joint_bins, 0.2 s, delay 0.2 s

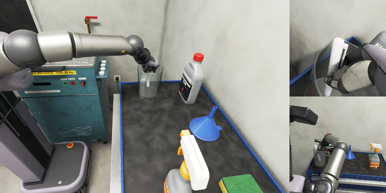R joints 119 18 47 57 -34 -40 11, 669 -25 112, -8 36 -93, 97 23 0, 3, tips 14 28 104, 13 51 105, 5 37 55, -9 35 49. Torso joints 772. Camera 549 -617 458, 14 75 -64, 99 -14 6

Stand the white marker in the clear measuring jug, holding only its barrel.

127 128 127 129 128 130 128 0 128 128 128 128 128 128 128 128 128 128 128 128 128
